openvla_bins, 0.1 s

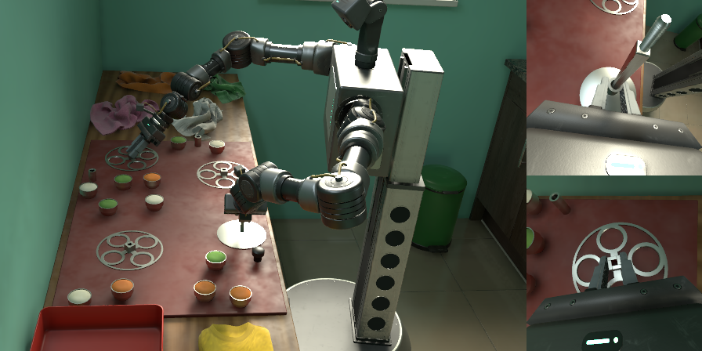R -437 -77 2166, -68 73 5, -45 -48 75, 22. L -56 100 1803, -10 25 96, 100 3 9, 21. Base. Camera 1083, 8 -86 -50

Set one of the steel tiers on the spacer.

128 128 128 128 128 128 27 128 134 131 128 128 128 31 128 128 128
